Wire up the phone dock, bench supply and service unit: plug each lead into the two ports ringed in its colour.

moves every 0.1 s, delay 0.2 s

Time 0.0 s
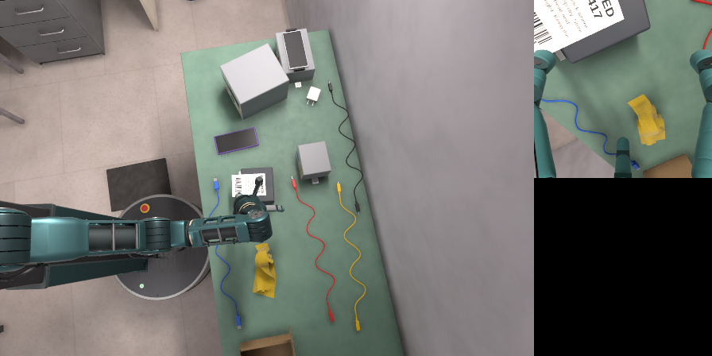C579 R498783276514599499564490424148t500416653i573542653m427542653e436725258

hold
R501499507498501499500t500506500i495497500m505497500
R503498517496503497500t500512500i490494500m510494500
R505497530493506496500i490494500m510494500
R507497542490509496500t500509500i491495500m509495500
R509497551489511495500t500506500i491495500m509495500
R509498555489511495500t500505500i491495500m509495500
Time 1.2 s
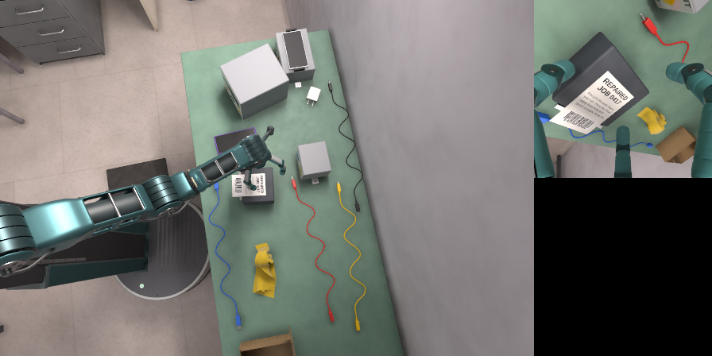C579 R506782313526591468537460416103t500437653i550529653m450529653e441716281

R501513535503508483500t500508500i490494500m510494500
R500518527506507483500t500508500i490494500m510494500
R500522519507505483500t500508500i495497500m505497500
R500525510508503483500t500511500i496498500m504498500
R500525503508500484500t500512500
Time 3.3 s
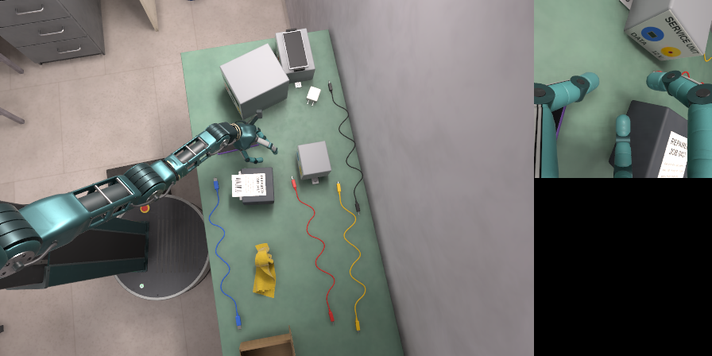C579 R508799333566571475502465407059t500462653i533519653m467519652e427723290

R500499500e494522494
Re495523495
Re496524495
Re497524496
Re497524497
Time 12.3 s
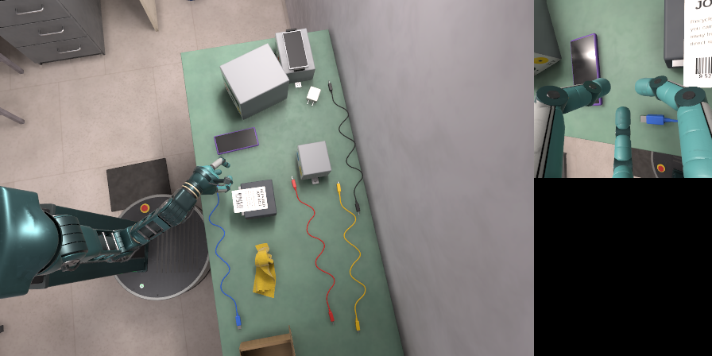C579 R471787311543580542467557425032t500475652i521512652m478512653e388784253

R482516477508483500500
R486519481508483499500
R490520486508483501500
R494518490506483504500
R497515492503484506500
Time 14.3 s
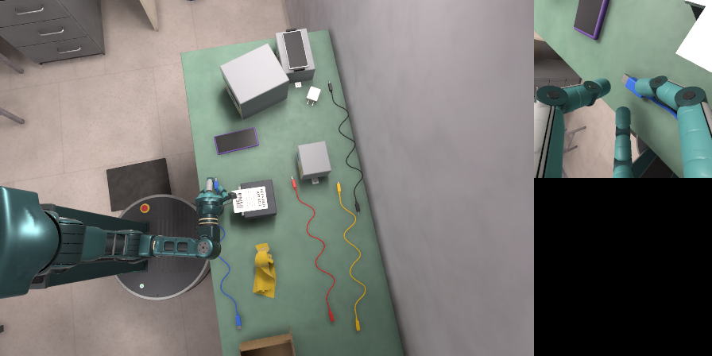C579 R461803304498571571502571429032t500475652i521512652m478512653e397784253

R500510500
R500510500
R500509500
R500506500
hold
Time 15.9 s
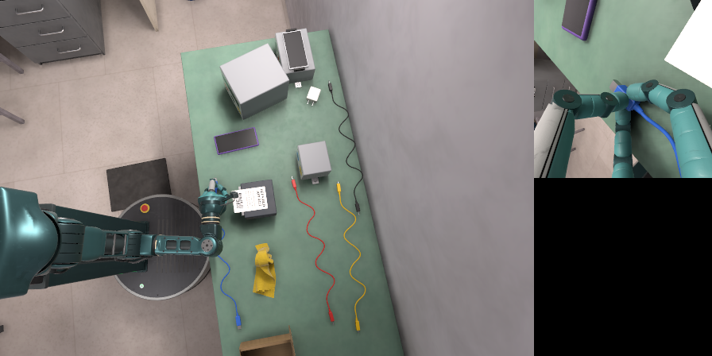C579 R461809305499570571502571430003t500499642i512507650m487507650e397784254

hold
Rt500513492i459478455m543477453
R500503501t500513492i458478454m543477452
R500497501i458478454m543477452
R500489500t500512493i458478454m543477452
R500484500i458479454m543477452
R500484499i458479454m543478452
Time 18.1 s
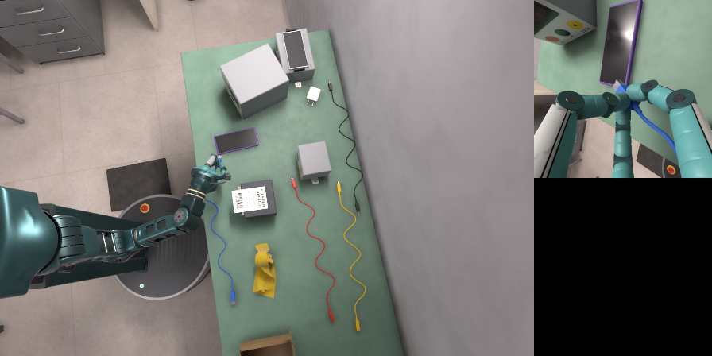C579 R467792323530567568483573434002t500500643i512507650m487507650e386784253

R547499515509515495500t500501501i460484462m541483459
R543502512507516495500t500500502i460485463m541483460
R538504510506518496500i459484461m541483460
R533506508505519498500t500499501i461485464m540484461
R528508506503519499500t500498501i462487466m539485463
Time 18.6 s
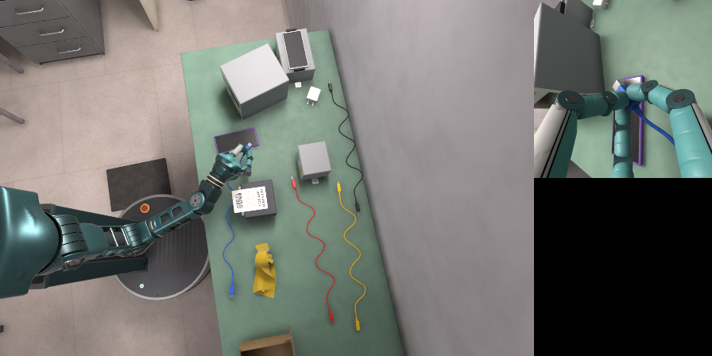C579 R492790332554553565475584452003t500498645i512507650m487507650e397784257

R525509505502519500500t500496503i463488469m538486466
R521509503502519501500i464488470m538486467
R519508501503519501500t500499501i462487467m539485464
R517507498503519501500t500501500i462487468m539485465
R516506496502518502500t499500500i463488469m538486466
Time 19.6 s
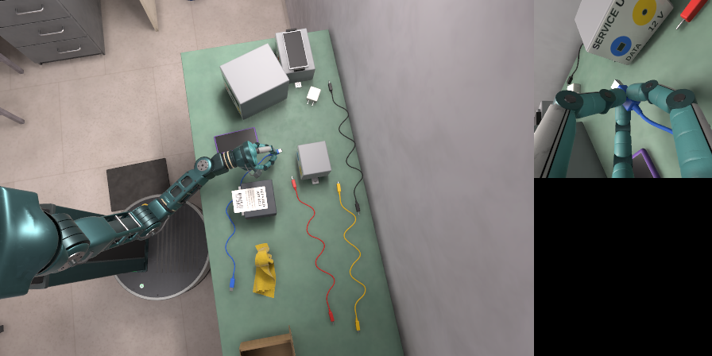C579 R515798331583552521450585486006t500494647i512507650m487507650e409781271

R508506495499507505500t500502499i463488469m539486466
R504504498499503503500i462488468m539486465
Ri462488468m539485464
R500500500i462488468m539485464
Ri462488468m539486464
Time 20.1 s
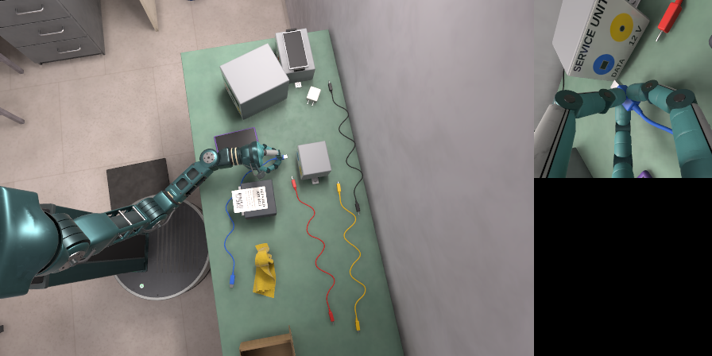C579 R519801328581558509442581493006t500494647i512507650m487507650e414778276

Ri462488468m539486464
R503500500501500501500i462488468m539486464
R509500500501501502500i462488468m539486464
R514500500502502503500i462488468m540486464
R515500500502502504500i462488468m540486464
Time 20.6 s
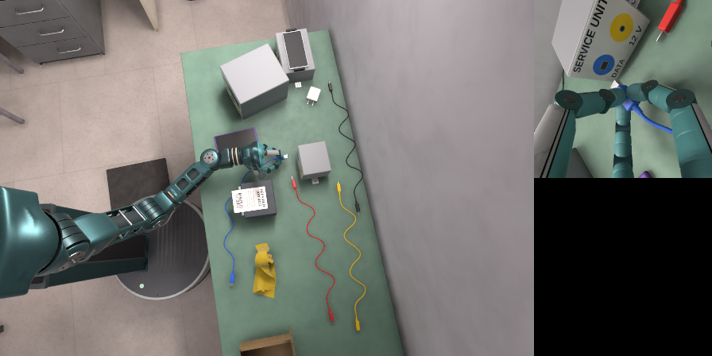C579 R519801328580559509441581493006t500494647i512507650m487507650e414778276

R514500501502501504500i462488468m540486464
R511499501i462489468m540486464
R508499501t500501500i462489468m540486464
Ri462489468m540486464
R501500500i462489468m540486464
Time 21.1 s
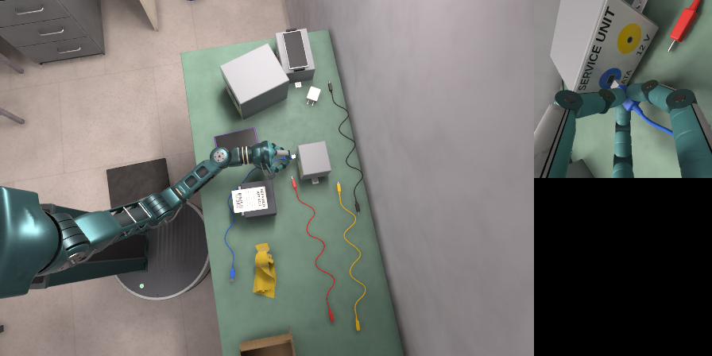C579 R526801328577563509437578497006t500494647i512507650m487507650e420775279

Ri462489469m539486465
Rt500499500i463490470m539487466
Ri463490471m538487467
Rt500498501i463491471m538487467
Rt500501500i462489469m540486465
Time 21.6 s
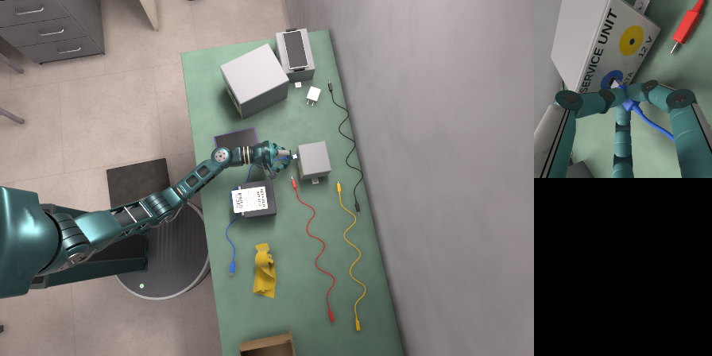C579 R527801328577563509437578497006t500494647i512507650m487507650e421774280

R501501501t500503498i460488465m541485461
R503501502t500504498i460488466m541485461
R505500501t500503499i461489467m541485462
R505499501i461489467m541485462
R504500501t500501499i461489467m541486462
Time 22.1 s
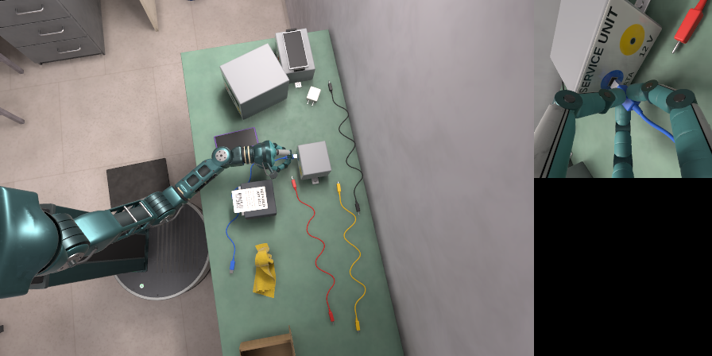C579 R528802328577563509437578497006t500494647i512507650m487507650e421774280

R503501501t500499500i461490468m540486464
Rt500498501i462490470m539487466
R503500501t500499501i462490469m540487465
Rt500502499i460488466m541486462
R503500500i460488467m541486462
Ri460489467m540486463
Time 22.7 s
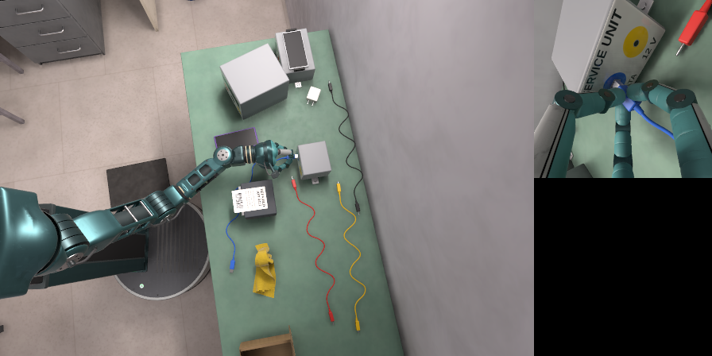C579 R529802329577563509437578497006t500494648i512507650m487507650e423773281

R504500501i460489468m540486463
R505500501i460489467m541486462
Ri460488466m541486462
Ri460488466m541486461
Ri460488466m541485461
Rt500502499i459488466m541485461
Rt500508495i455483453m546481447
Rt499510494i454482451m546480445
R505499501i455484455m545481449
R505500502i455484455m545482450
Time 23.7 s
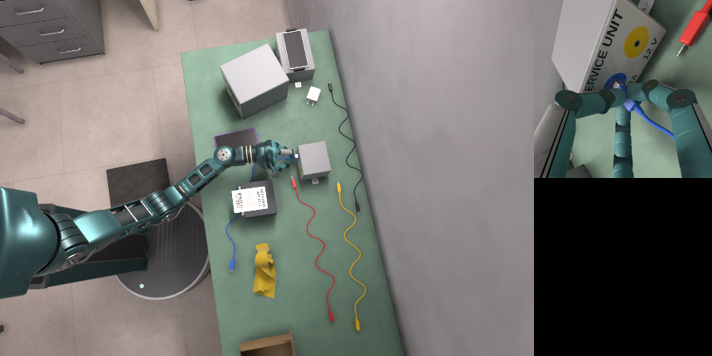C579 R529802329577563509437578497006t500495647i512507649m488507650e423773281

Ri455484455m545482450
R504502501t499508495i455484455m545482450
R504502500i455484454m545482449
R505502499i455484455m545481449
R505501500i455484455m545482450
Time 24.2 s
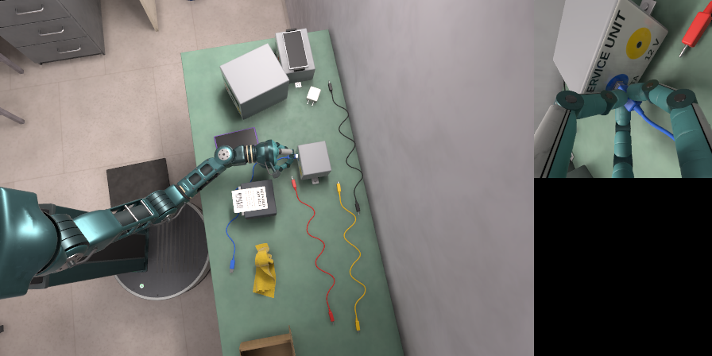C579 R530801329578563509437578497005t500496646i512507650m488507650e423773281

Rt499507496i455484455m545482450
R505501501i455484455m545482450
Ri455484455m545482450
Ri455484455m545482450
Ri455484455m545482450
Ri455484455m545482450
Rt500504498i469488478m532487476
R502501500500500500500t500501500i496499499m504499499
R501501500t500499500i501500500m499500500
R501501500t500498500i501501500m499501500
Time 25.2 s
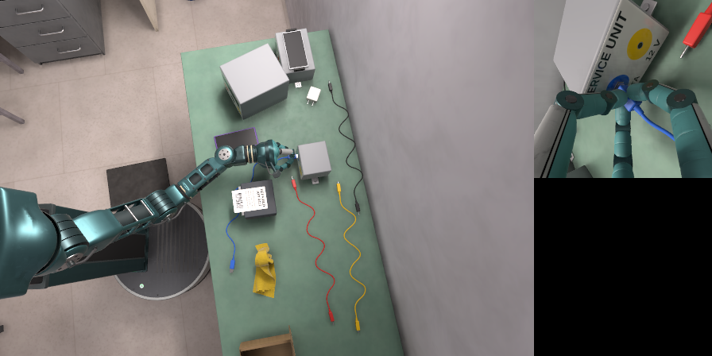C579 R530801329577563509437578497005t500496646i512507650m488507650e424772282

Rt500497500i501501500m499501499
Rt500497501i501501500m499501500
R499501500500500499500t500496501i503502500m497502500
R495502500500500497500t500497500
R491503500499500496500
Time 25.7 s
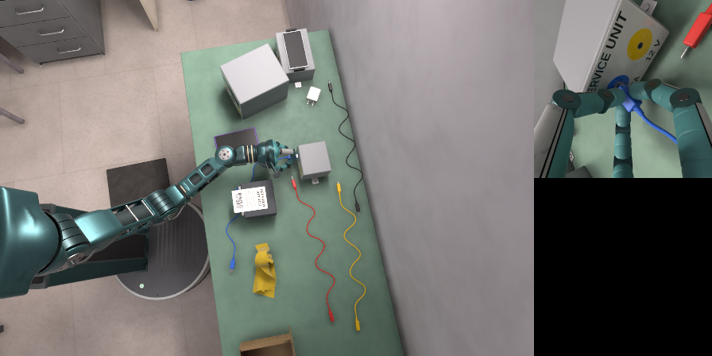C579 R530801329578563509437578497011t500493647i515509650m485509650e424773281

R490503501499500495500i499500500m501500500
R490503501499500495500m502499500
R492503500499500495500
R494502500
hold
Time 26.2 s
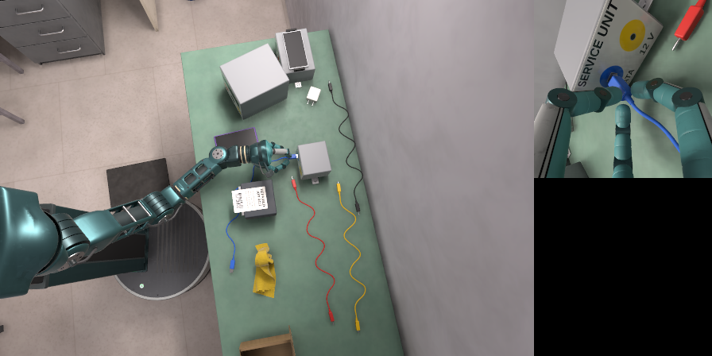C579 R526803329582556508444583495015t500490647i516509650m484509650e420774280

R499501500500500499500
hold
Rt500502499
R500500500
Rt500490505i500500502m500500502
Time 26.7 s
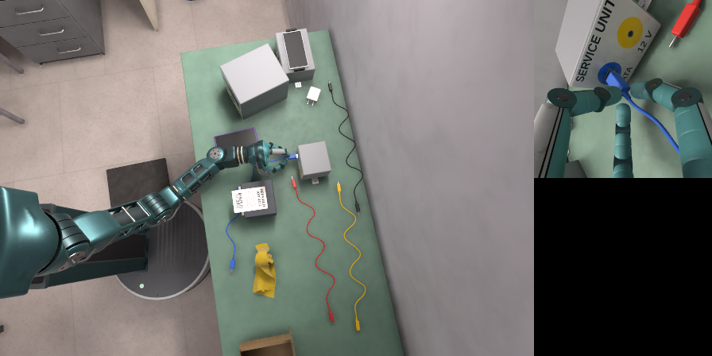C579 R525803329584554508446584495014t500490647i516509650m484509650e419775280

R501500501
Rt500490505i499500502m501499502
Ri497498501m503498501
Ri496498500m504498500
Ri496497500m505497500
Ri499500500m505497500
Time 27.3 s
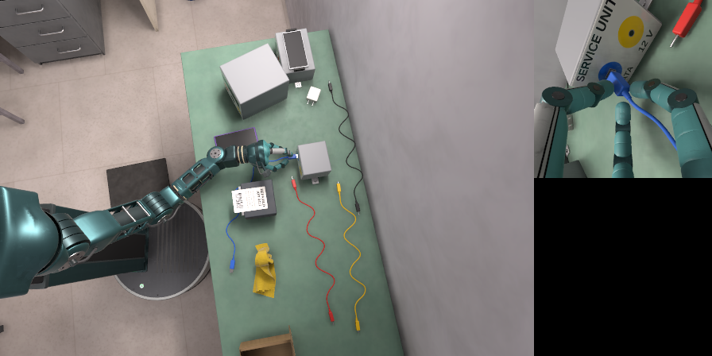C579 R525803329584554508446584495020t500479652i515509653m485508653e419775280

Rm505497500
Rm505497500
Rm505497499
Rt500502499i496498498m503498498
R501500500t500506498i491495496m507496495
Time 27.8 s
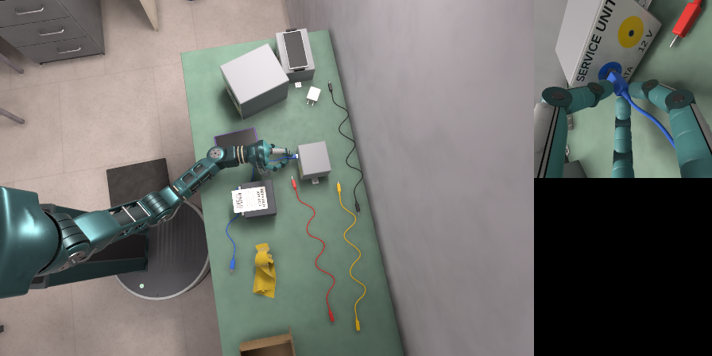C579 R525803329584554508446584495014t500479652i514508653m492505653e419775280

R504500500
R506499500t500505498i491495496m507496496
R508498500t500502499i493496497m506497497
R511498501
R512498501
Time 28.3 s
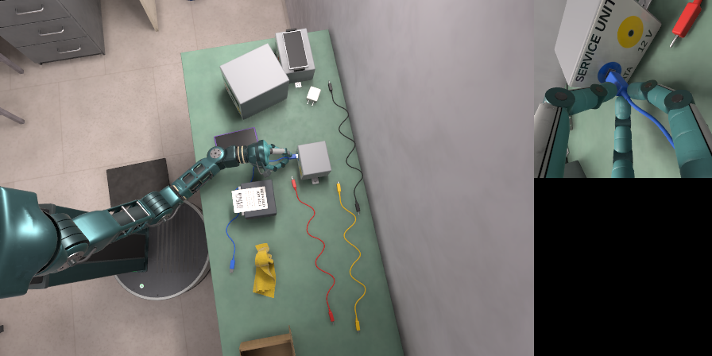C579 R525803329584554507446584495009t500484651i513507652m494504651e419775280

R513497501
R510498501
R510497501
R510498502
hold
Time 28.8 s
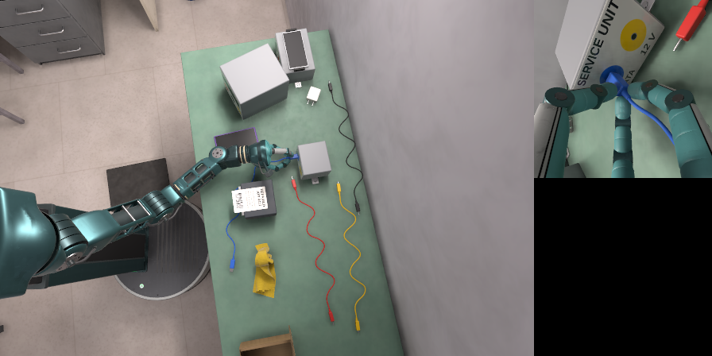C579 R526803329583555507445584495009t500484651i513508652m494504651e421774281

R510499502
R510500501
R510499500
hold
R510498500
R510498501
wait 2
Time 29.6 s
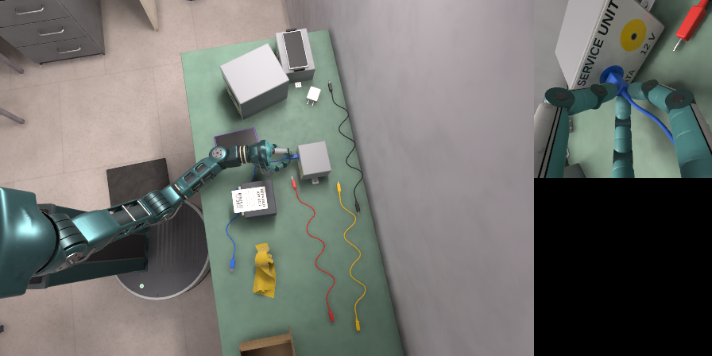C579 R526803329583555507445584495009t500484651i513508652m494504651e421774281

R506498500
R501498499
R499499499
R498499499
R498498499i492496496
Rt500503499i491495495m507496496
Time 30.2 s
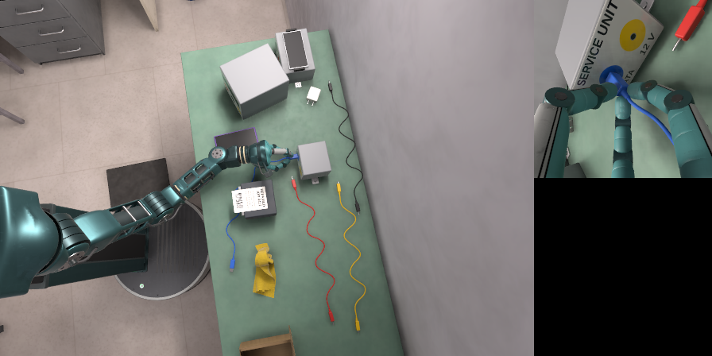C579 R526803329583555507446584495008t500484651i512507652m494504651e420774280

Rt500504499i490494495m508495495
Rt500504498i489494494m509495494
Rt500504498m510494494
R500500500t500501500i494496496m504498497
Rt500496501i502501499m494504500
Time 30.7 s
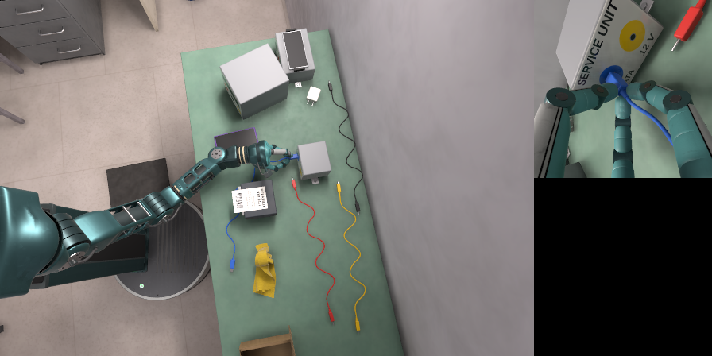C579 R526803329584554508446584495007t500485650i511507652m494504652e419775280

R500500500500501501500t500492502i508505500m487508501
Rt500492502i509505500m485508501
Rm489506501
Rm495503501
R498499499i501501500
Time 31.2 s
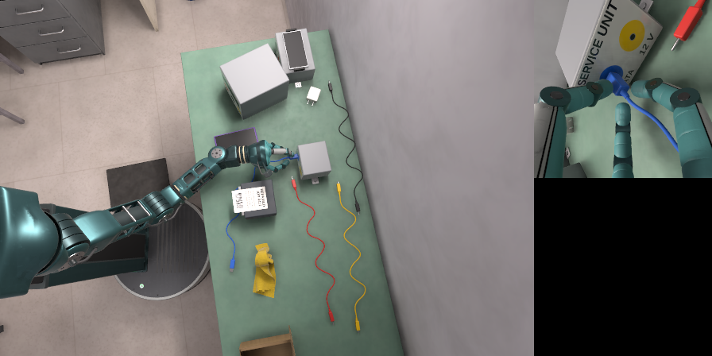C579 R526803329583555507445584495026t500477652i518511652m482510652e420774281

R496496499
R493493499
R490491499
R487488499
R485486498
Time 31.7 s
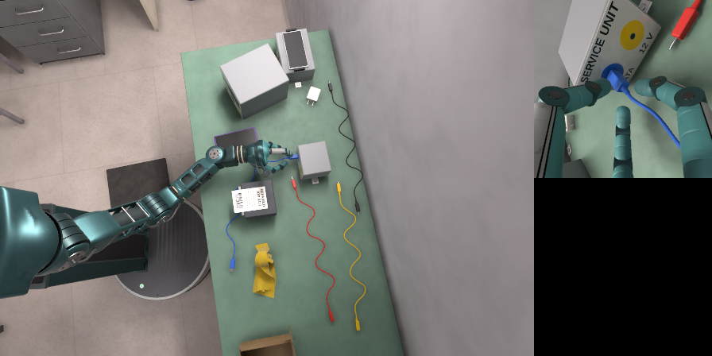C579 R524801329583555507445584495031t500476653i521512652m479512653e418775280

R486486498
R488489498
R493493499
hold
hold
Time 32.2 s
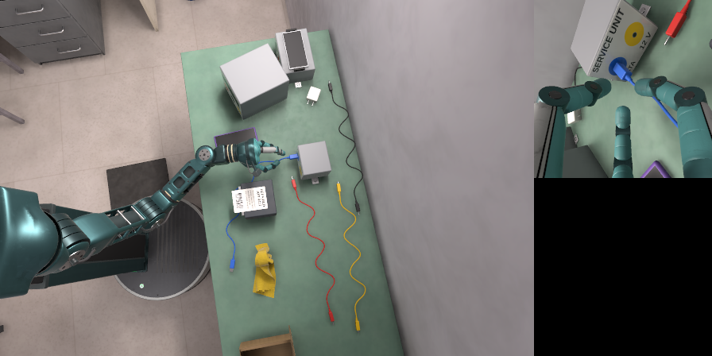C579 R517794328583555507445584495031t500476653i521512652m479512653e413778276

hold
R499496508500498502500t500498500i502501500m498501500
R497492517500496504500
R495494526499496507500
R494501532497495510500
R494509534497493512500
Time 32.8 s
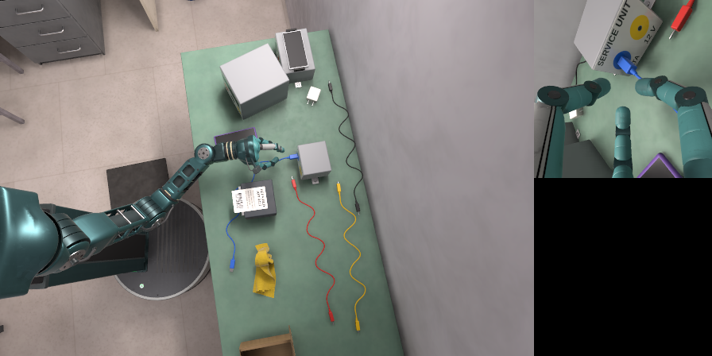C579 R516793332581557509443582494033t500475653i522512652m478513653e413778278

R494516532497491512500
R494518529497490512500
R494516526498491510500
R495512520499494508500
R497509514499495505500
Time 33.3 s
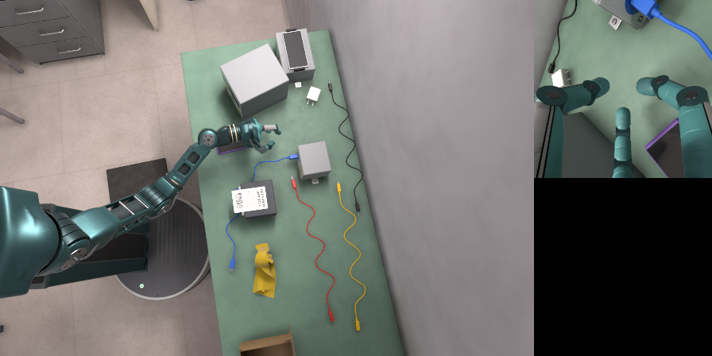C579 R513798349566573516429568481035t500474653i522513652m477513653e419772287

R499504507
R500501501500499501500
hold
hold
R499507499
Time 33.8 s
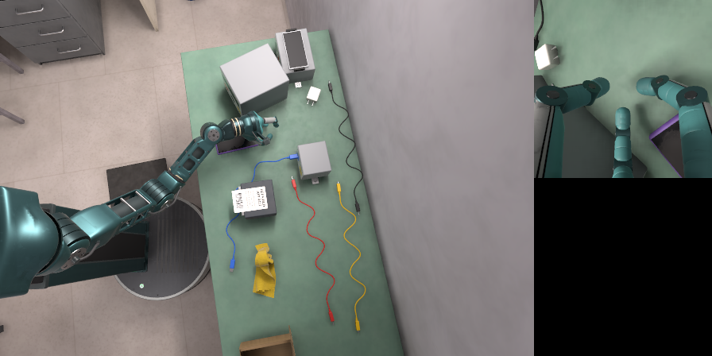C579 R511803355559579519426562475035t500474653i522513652m477513653e421770290

R499514499
R497516499501501500500
R494513499
R489508497
R485503495
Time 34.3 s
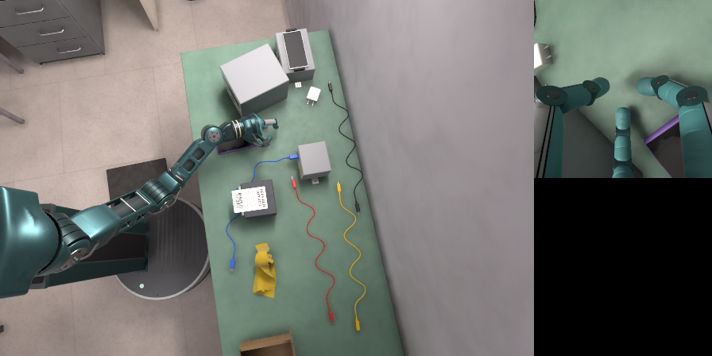C579 R511807355559579519425562476035t500474653i522513652m477513653e421770289

R482503495
R482503495499500501500
R482502495
R482502495i502501501
R482502495m497501501
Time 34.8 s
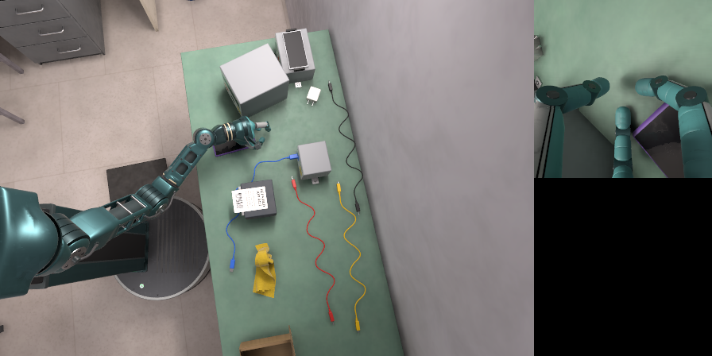C579 R503808353559578520425562476033t500474653i521512652m479512652e415774286

R482502495
R482502495
R483501496i503501502m497502501
R490493497
R497484499m497502501
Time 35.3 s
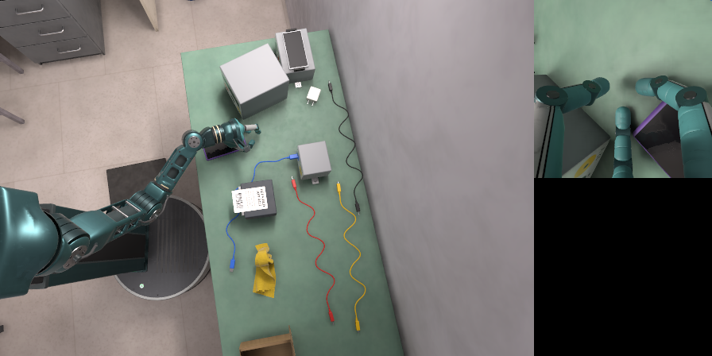C579 R494808351559579519425562476033t500474653i521512652m479512652e409777282

R501480501i501500500m499500500
R502481501i499499499m501499500
R502488500
hold
hold
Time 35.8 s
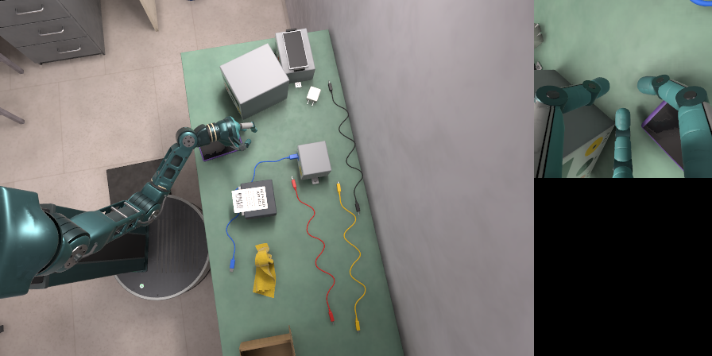C579 R492801351558579519425561476037t500474653i523513653m476514653e408778281

hold
R498498498500501496500t500506500i495497500m505497500
R497495495500502492500
R496492493500502488500t500506500i495497500m506497500
R496489492500501485500t500506500i495497500m506497500
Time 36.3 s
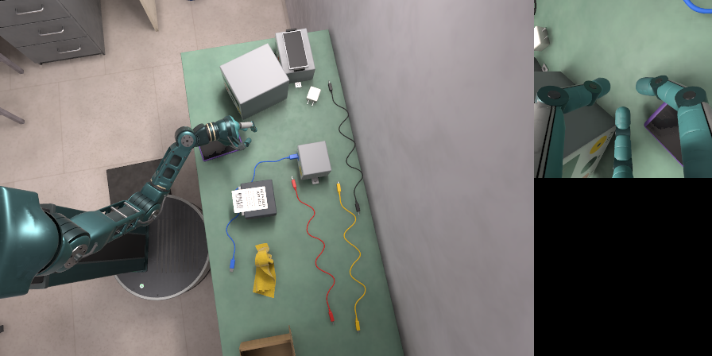C579 R491799350562577518427564476031t500477653i521512653m479512653e408778281

R496487492501498483500t500506500i495497500m506497500
R498486492502495482500t500506500i495497500m506497500
R499487492502491484500t500506499i495497499m506497499
R500489492501488486500t500506499i495497499m506497499
R502493490499485489500t500505500i495497500m506497500
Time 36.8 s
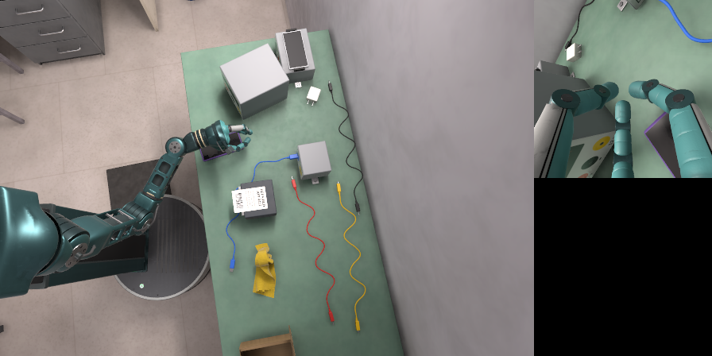C579 R490792346580556522449583475013t500486653i514508653m487507653e402781274

R502496489497484492500t500504500m505497500
R501497488495483493500t500504500i496498500m505497500
R501496487493483493500t500504500i495497500
R499495486492484494500t500503499i496498498m505497497
R498494486491485493500t500505498i494496497m507496496
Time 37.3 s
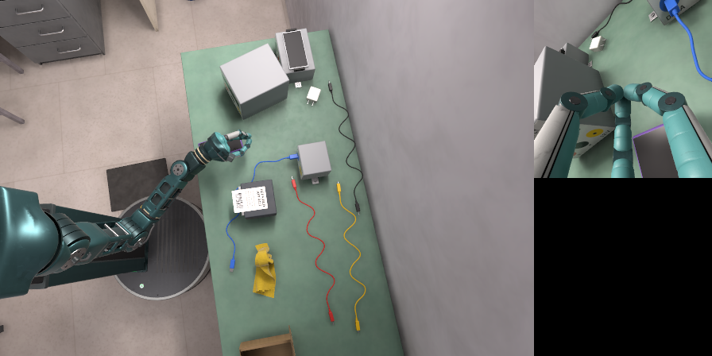C579 R491789341579544543474587459001t500492653i508505653m493504654e397784262

R497492487491486491500t500506497i494496496m508496496
R496491488491487490500
R496491489490488489500
R496493488489489489500
R496493489489491488500
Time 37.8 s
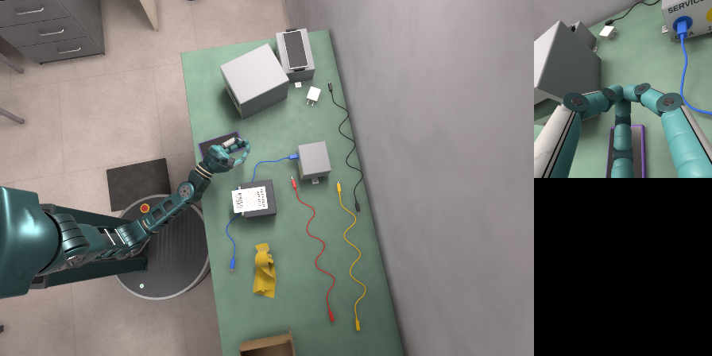C579 R489785334573541555499581441000t500493653i507504653m494504654e393784256

R496493490489491488500t500505498m507496496
R496494491488492488500
R496495491488493487500m506496496
R496495491488493487500t500504497
R496496492488493488500
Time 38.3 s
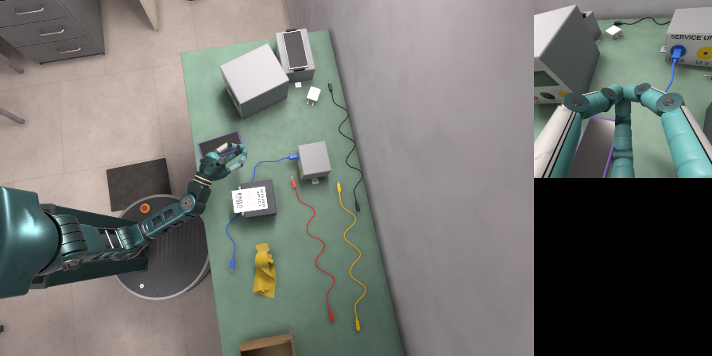C579 R487781329572537558526563427000t500493653i507504653m494504654e391784254

R497497492488494488500
R498498492488494487500
R498498493487494487500
R498498493487494487500
R498498493488495488500t500504498m506497497
